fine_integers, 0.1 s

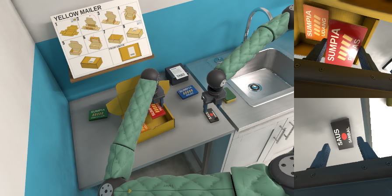R 580 26 66, 0 0 -100, -28 -96 0, 66. L 729 291 122, 0 0 -100, -15 -99 0, 73. Base. Camera 70 628 956, 64 -29 -71, -52 -84 -12
58028,2582,6645,-31078,4509,29,6650,72898,29090,12160,31317,-2342,16,7331,0,0,0

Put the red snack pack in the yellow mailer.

58037,2565,6643,-31073,4508,20,6650,72853,29061,9989,31318,-2343,18,6542,-4,3,0
